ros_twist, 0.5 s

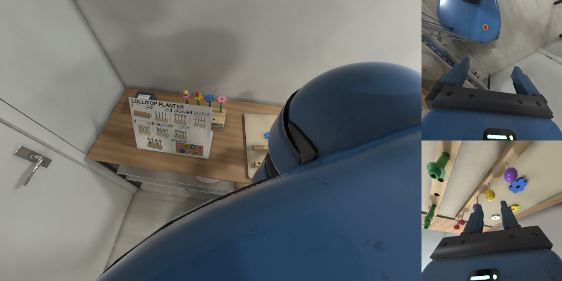R 216 -605 116, 8 -42 -90, 98 19 0, 40. L 137 215 113, 0 0 -100, 0 100 0, 94. Base. Camera 84 -38 864, 41 -29 -87, -58 -82 0

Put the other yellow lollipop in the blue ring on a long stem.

right_twist: {linear: {x: 0.002, y: 0.001, z: -0.058}, angular: {x: 0.00, y: 0.00, z: 0.00}}
right_gripper: {position: 0.040}
left_twist: {linear: {x: 0.000, y: 0.000, z: 0.000}, angular: {x: 0.00, y: 0.00, z: 0.00}}
left_gripper: {position: 0.094}
cmd_vel: {linear: {x: 0.000, y: 0.000}, angular: {z: 0.000}}
